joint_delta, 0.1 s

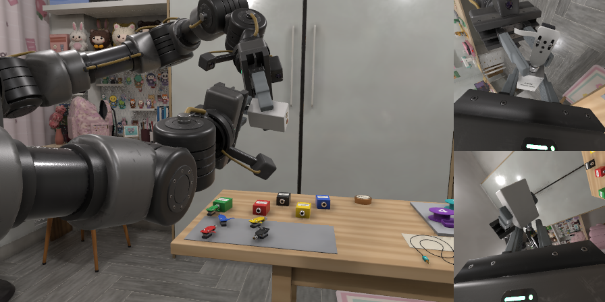R joints 82 6 -98 86 21 4 11, 556 226 324, 13 97 21, -27 24 -93, 27. L joints 116 51 -100 98 -51 27 161, 599 224 319, 29 -64 -71, -1 74 -67, 40. Torso joints 638. Camera 674 -374 348, -23 96 -15, 97 23 0

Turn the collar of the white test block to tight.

R655500471501291530635500 L498501500501501499499460 T502
